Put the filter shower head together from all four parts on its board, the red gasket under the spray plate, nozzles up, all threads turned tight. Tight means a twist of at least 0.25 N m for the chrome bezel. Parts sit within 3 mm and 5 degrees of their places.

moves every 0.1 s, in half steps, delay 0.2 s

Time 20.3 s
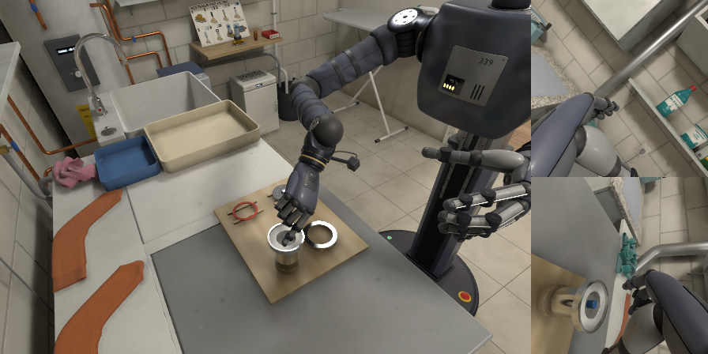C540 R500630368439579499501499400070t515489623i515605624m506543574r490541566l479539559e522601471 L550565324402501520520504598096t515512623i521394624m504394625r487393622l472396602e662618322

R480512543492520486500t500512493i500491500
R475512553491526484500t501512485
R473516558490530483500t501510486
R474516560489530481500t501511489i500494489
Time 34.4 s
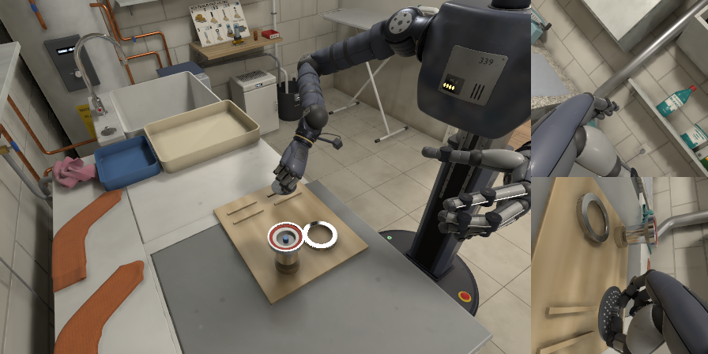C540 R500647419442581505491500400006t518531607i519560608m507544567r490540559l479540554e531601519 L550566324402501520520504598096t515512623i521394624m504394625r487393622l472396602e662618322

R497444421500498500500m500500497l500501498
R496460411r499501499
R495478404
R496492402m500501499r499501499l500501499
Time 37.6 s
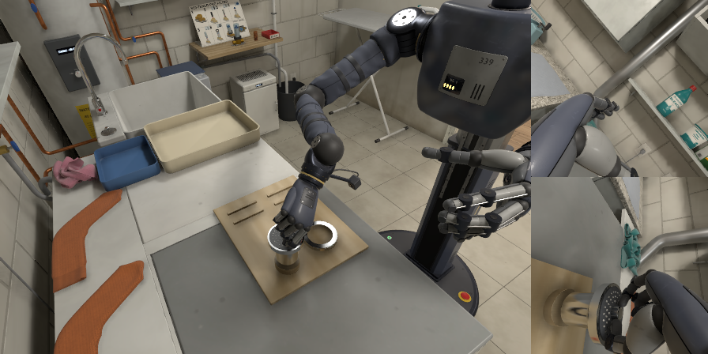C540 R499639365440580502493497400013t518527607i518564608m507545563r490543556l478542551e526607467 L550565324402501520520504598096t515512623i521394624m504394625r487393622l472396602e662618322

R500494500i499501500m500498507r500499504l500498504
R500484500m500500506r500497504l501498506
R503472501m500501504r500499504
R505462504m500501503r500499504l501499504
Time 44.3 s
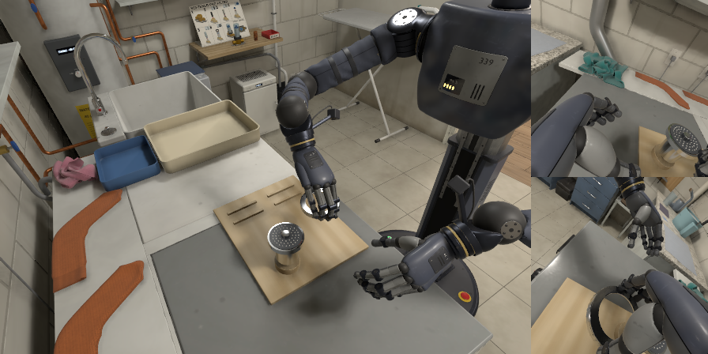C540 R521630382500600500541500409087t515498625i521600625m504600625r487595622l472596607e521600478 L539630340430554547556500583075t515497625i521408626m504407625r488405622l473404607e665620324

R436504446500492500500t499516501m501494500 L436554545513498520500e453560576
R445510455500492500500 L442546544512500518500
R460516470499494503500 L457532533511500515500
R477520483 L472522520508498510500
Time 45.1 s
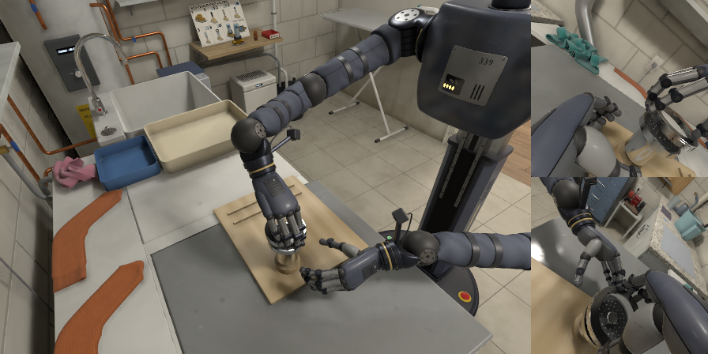C540 R501632365500600500550500413087t515498625i521600626m504600625r487595622l472596607e524592452 L517647355420527553556500583079t515500624i521406625m504406625r488405622l473404607e649640348

hold
hold
L485504511
L470510521
L457512531
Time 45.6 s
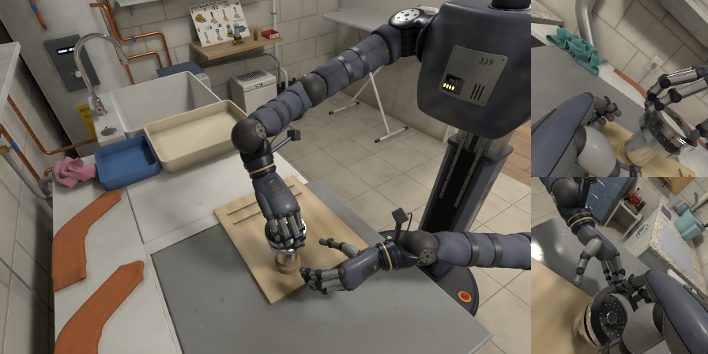C540 R501633365500600500550500413087t515498625i521600626m504600625r487595622l472596607e524592452 L517647354420528553555500583079t515500624i521406625m504406625r488405622l473404607e649640348

L452514533
L459514530
Rt501517502i498491502 L469510522t500496500i500505500m500504500r500504500l500503501
L475508516t500488500i500513500m500512500r500512500l500511502
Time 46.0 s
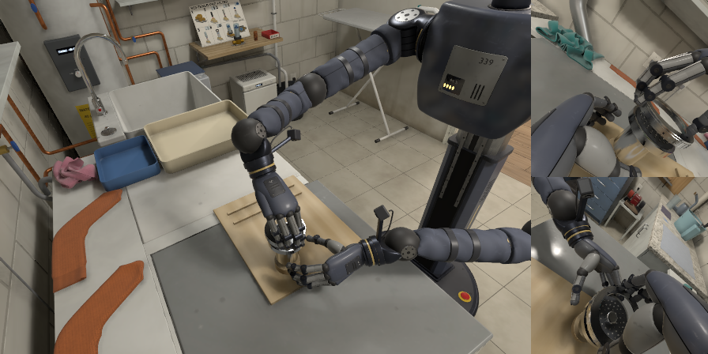C540 R501633365500600500550500413087t515498625i521600626m504600625r487595622l472596607e524592452 L507651361420527553555500583079t515500624i521406625m504406625r488405622l473404607e638642356

L480508513i500513500m500512500r500512500
L489504509t500489500i500513500m500512500r500512500l500512501
Lt500490500i500512500m500512500r500512500l500513500
Lt500490500i500499500m500511500r500511500
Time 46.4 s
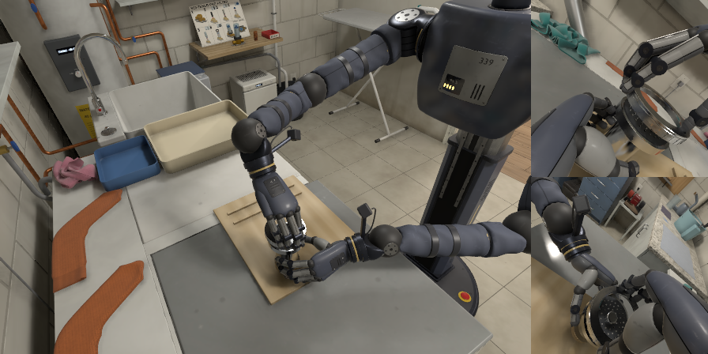C540 R501633365500600500550500413087t515498625i521601626m504600625r487595622l472596607e524592452 L502653364420528553555500583056t515490625i521419625m504417625r488417622l473415609e633642360

Lt500496500i500502500m500501500r500505500l500503500
Lt501480497i499509498m500503498r500502499
L501502502t502467492i499518497m500508497r501505499
Lt503464490i499519496m500510497
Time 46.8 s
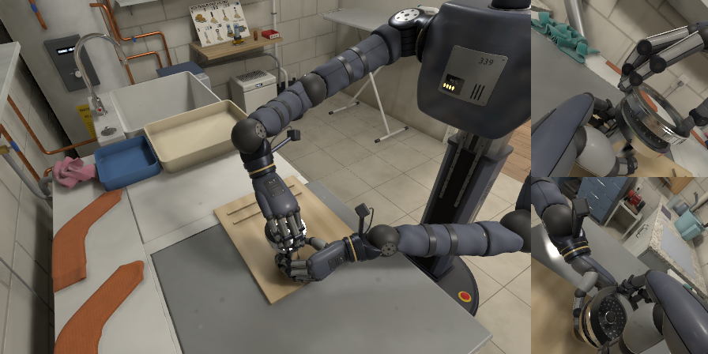C540 R501633365500600500550500413087t515498625i521601626m504600625r487595622l472596607e524592452 L501652364420528553555500583050t515487625i521422625m504423626r487424622l473426609e633642360

Lt502463489i500522496m500514497l500502500
Li500523495l500504500
hold
R500500500
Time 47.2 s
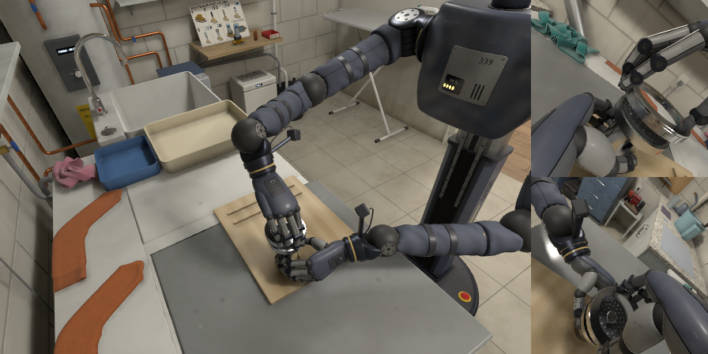C540 R501633365500600500550500413087t515498625i521601626m504600625r487595622l472596607e524592452 L501653364420528553555500583046t516484625i522423626m504422626r487424622l473427609e633642360

R501508502
R504514503498498501500
R503516501
R501512502t499516501
R501508502
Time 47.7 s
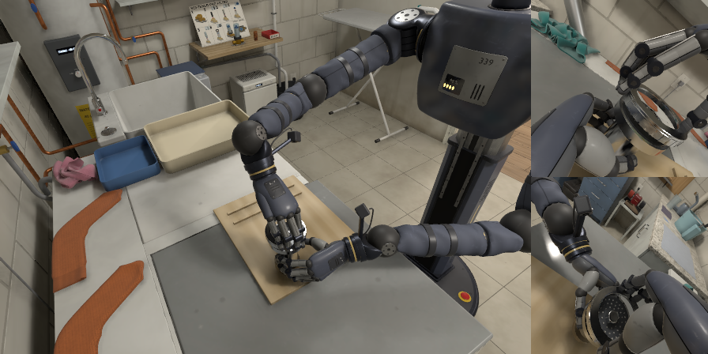C540 R501634365500600500550500413087t515498625i521601626m504600625r487595622l472596607e525593453 L501653364420528553555500583046t516484625i522423626m504422626r487424622l472428609e633642360

R500508500
R500508500
R500506500
R500504500 Lt500463489
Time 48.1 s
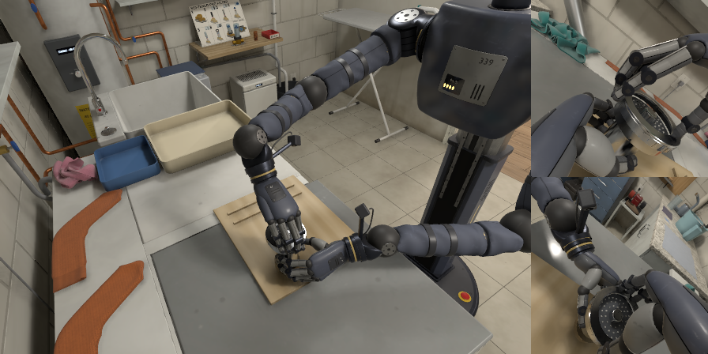C540 R501637365500600499550500414087t514498625i521601626m504600625r487595622l472596607e525594453 L501653364420528553555500583046t516484625i522423626m504422626r487424622l472428609e633642360

hold
hold
hold
R500502500500516500500
R500500500500534500500
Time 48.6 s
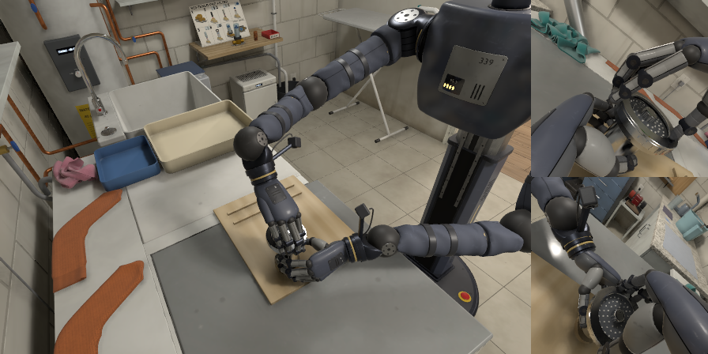C540 R501638365500600499550500414087t515498625i521601626m504600625r487595622l472596607e525594453 L501653364420528553555500583046t516484625i522423626m504422626r487424622l473428609e633642360

R501502502500558500500e489518554
R503502501501578502500
R504502500500588500500e498522545
R503502498500590500500
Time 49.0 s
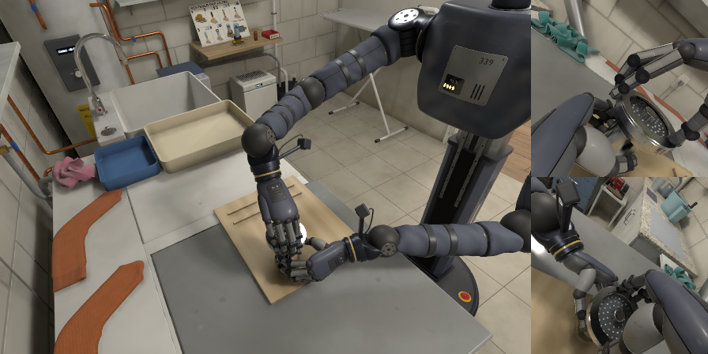C540 R501638365499600500519500402088t515498625i521601626m504600625r487595622l472596607e523598463 L501653364420528553555500583046t516484625i522423626m504422626r487424622l473428609e633642360

R501502497500592500500t501516502m501493501r500497500
R501502497500594500500
R501502497500598500500 Lt499463489l501502500
R501502497502606499500r501500500
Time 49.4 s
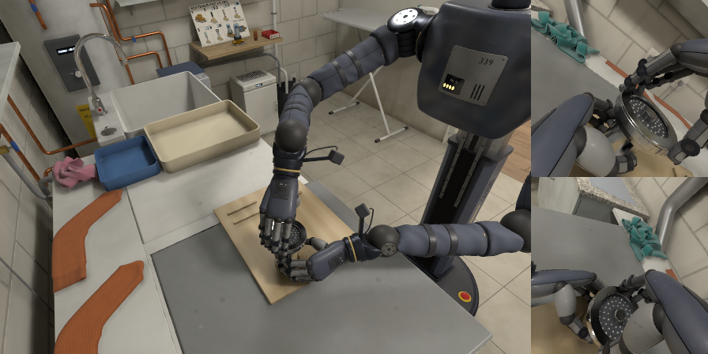C540 R502638365499600500452499412088t514497625i521600626m504600625r487594621l472596607e524602465 L501653364420528553555500583046t516484625i522423626m504422626r487424622l473428609e633642360

R500502496503612501500
R500502496503614501500 L501500502
R500502496501610502500
R501502497502600499500e542466403
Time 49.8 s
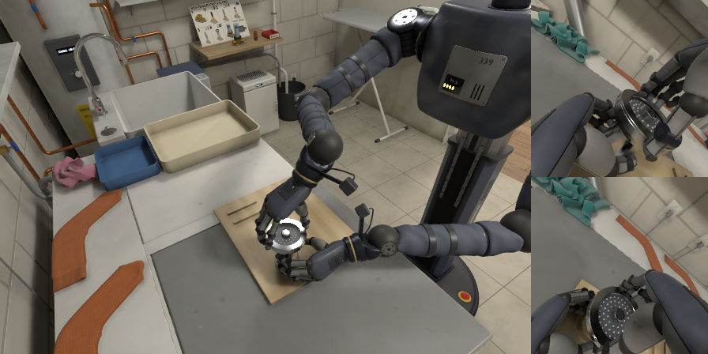C540 R501638364499600500407499464088t514497625i521600626m505599626r488594621l472596607e529604453 L501653364420528553555500583046t516484625i522423626m504422626r487424622l473428609e633642360

R502502499502586499500t502511502i499495501m500496501r500499500e531446416
R500502500502564499500t501503500i500499500m500499500r500499500e524448436
R500500500502536499500t500499500i500501500m500501500r500501500l500501500e515464464
R501500502500500500500t501498500i500502500m500502500r500503500l500502499e489482504
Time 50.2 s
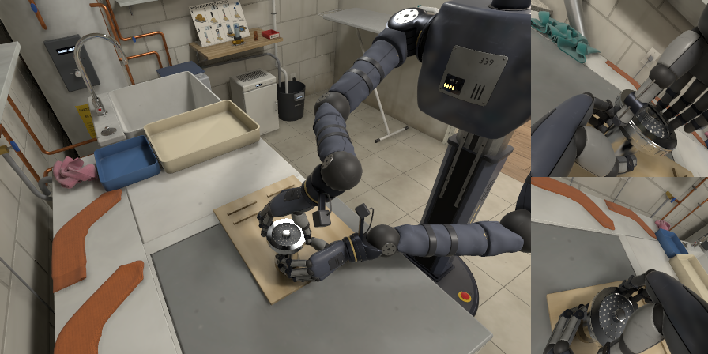C540 R501638364499600501409498542088t514497625i521600626m504600626r488594621l472596607e539595431 L501653364420528553555500583046t516484625i522423626m504422626r487424622l473428609e633642360

R500498504497468499500t501497500i500503499m500503500r500504500l500503499e464496538
R498496505499440498500t501495499i500504499m500505500r500507500l500505498
R497496504501416497500t500492497i500506497m500507498r500510499l500508495 Lm501514496r501506498l499501500
R499498503501400497500t500492496r500510499e450506594
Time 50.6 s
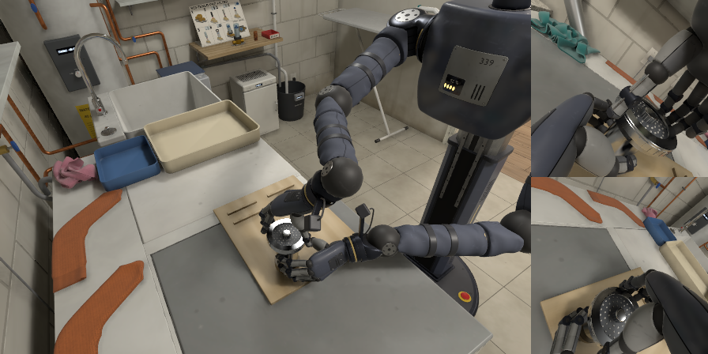C540 R501638364499600501409498541093t514494625i521602625m504602626r487597621l473596606e536593434 L502653364420528553555500583046t515484625i522423626m504422626r487424622l473428609e633642360

R500498500501390497500t500495498r500507499
R500498500499388498500
R503498501499390498500l499504498
R503498501499396498500
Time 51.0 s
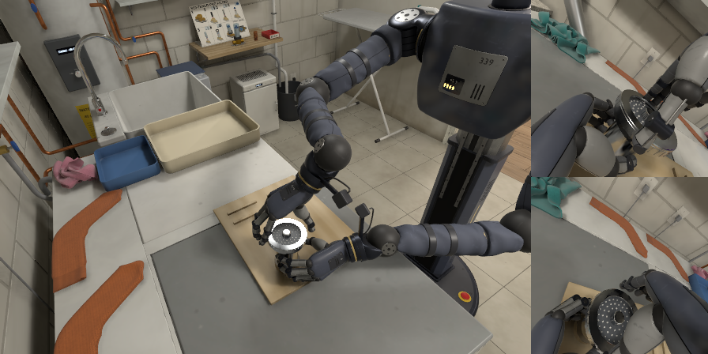C540 R501637364500600501408500460096t515485621i521604625m504609624r487609620l473601604e523594457 L501653364420528553555500583046t515484625i522424626m504422626r488424621l473428609e633642360

R500498500497404499500
R498498501497410499500l499504498
R498498501499414498500
R498498501499416498500
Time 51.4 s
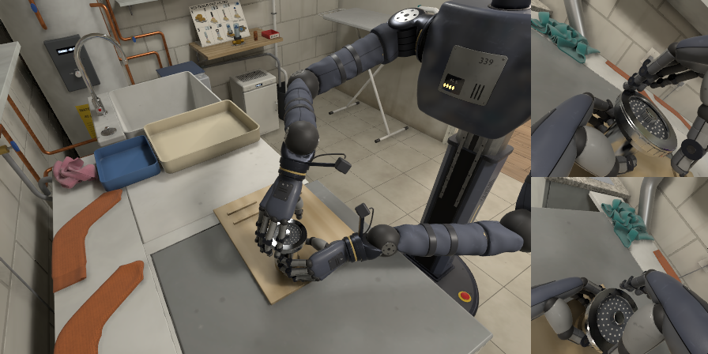C540 R501637364500600501454501411096t515485622i521604625m504609624r487610620l472604602e521594465 L501653364420528553555500583046t515484625i522424626m504422626r488424621l473428609e633642360

R500498500499416498500
R500500500497420499500t501504502i500496501m500496502r500495501l500496503
R499502503497436499500t500512503i500495501m500489502r500488501l500495503
R497502504500460500500m500489501
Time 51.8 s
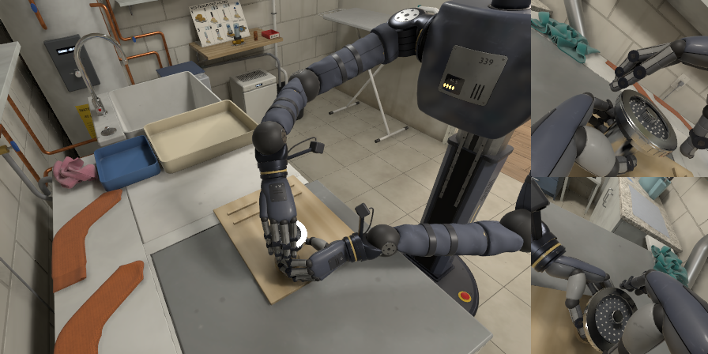C540 R501637365500600501518501402096t515485622i521604625m504609624r487610620l472606601e522593461 L501653364420528553555500583046t515484625i522424626m504422626r488424621l473428609e633642360

R497500504501494502500t500499500i501504499m500502500r500496500l500497502
R499500503501526502500t500502501i501500500m500505500
R499502503500554500500t501510502i500496501m500503500
R503500501500574500500t500516503i500493501m500497500
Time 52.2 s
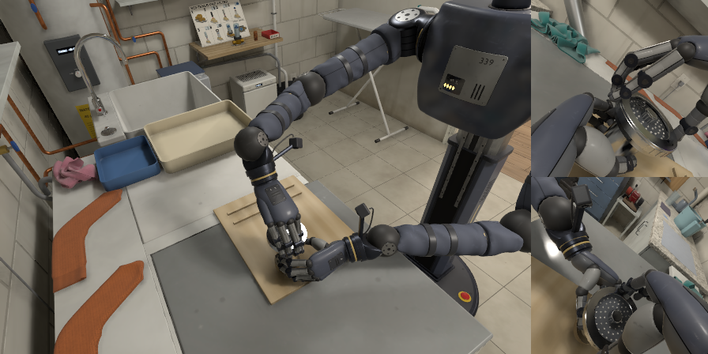C540 R501638365500600500543500410095t515491624i521600626m504602626r487599621l472600605e523592456 L501653364420528553555500583046t515485625i522424626m504422626r488424621l473428609e633642360

R503500501500582500500t501513502i499494501
R503500498498584501500t501514502i499488501m500494500r500495500l500496502
R503500496498584501500t502514502m500495500
R503500496500586500500t502515502i500487501m500495500
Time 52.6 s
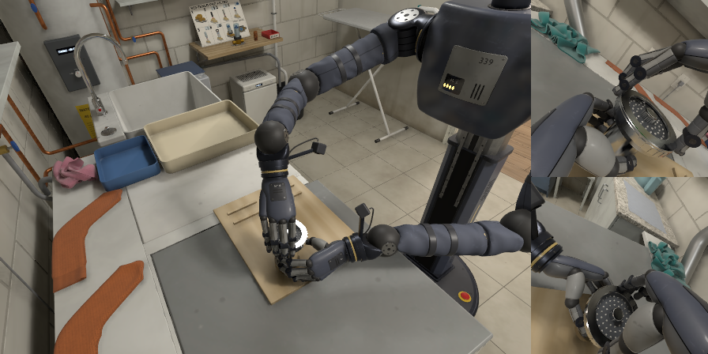C540 R501638365500600501489501401089t514496625i521600626m504601626r487600621l472599605e521594466 L502653364420528553555500583046t515484625i522424626m504422626r488424621l473428609e633642360

R501500497500590500500t503516502i500489501m500497500 Li498522495r501505499l500502500
R500500496498598501500
R502500495498606501500
R500500496500612500500
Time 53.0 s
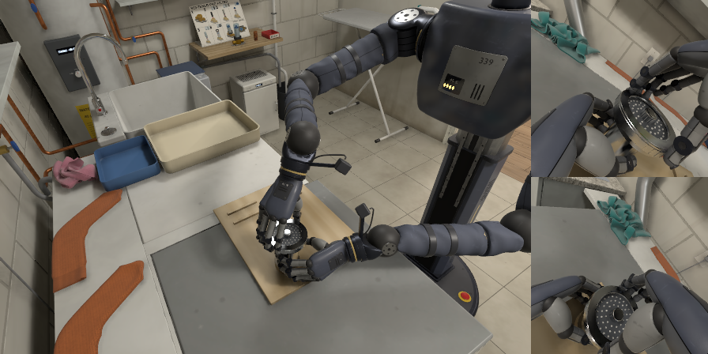C540 R501638365500600501430501429088t514496625i521598625m504599625r487595621l472596607e523596461 L502653364420528553555500583046t515484625i521424626m504422626r488423621l473428609e634642360

R500500496501614502500e541496397
R500498496501606502500
R499500498501596502500t504515503i499490502
R500500500503576501500t502506501i500496501m500499500e541470422
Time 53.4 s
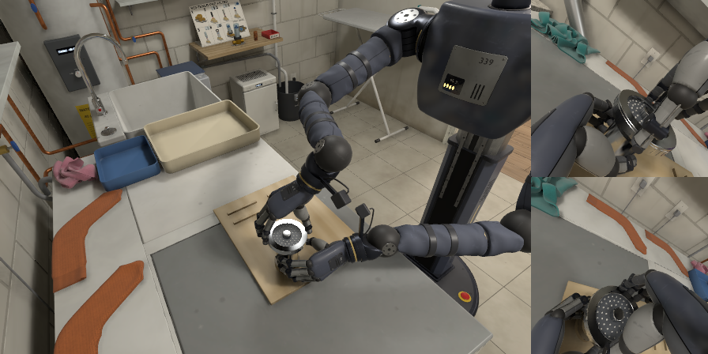C540 R501638364500600500400500504088t513495625i521598625m504599625r487595621l472596607e531596442 L502653364420528553555500583046t515484625i520423626m504422626r488423621l473429609e633642360

R500500500503552501500t501500500i500501500m500501500e526460444
R498498501501518502500t500498500i500501500m500502500r500502500l500502499
R500498500502484499500t501498500i500503500m500503500r500504500l500503499e484484513
R499498503502454499500t501497500i500503500m500504500r500505500l500504498
